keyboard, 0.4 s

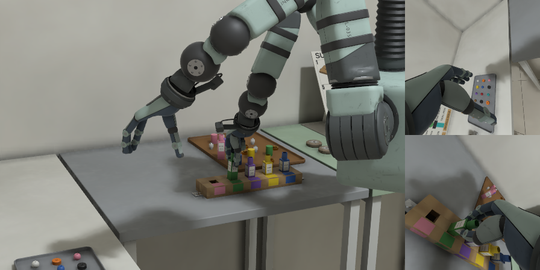R 85 566 1656, 0 100 0, -26 0 97, 15, tips 12 26 105, 20 53 105, 5 54 105, -9 36 47. L -87 391 1209, 0 100 0, 92 0 -38, 81, tips 13 10 103, 18 -89 104, 3 -89 105, -11 -90 102. Base. Camera 1444, 0 29 96, 100 0 0

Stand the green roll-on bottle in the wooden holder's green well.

R> f4 x15 thumb 1 0 -1
